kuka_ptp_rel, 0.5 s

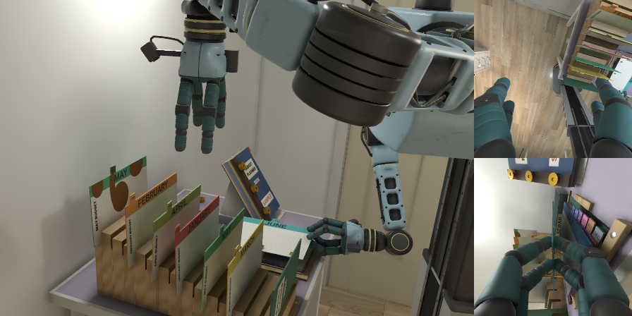R joints -11 33 -91 65 89 100 143, 187 -239 60, 100 -6 -5, -5 -9 -99, 0, tips 19 -6 130, 19 5 130, -19 6 131, -19 -6 130. L joints 98 58 -80 115 -79 103 -32, 415 218 461, 0 0 -100, 0 -100 0, 112, tips 19 66 131, 19 -66 131, -19 -66 131, -19 66 131. Torso joints 870. Base. Camera 301 895 663, 8 -94 -33, -99 -11 6

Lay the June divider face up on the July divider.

R: PTP_REL {A1 1.33, A2 6.99, A3 -1.61, A4 12.89, A5 6.53, A6 -8.39, A7 -1.22}
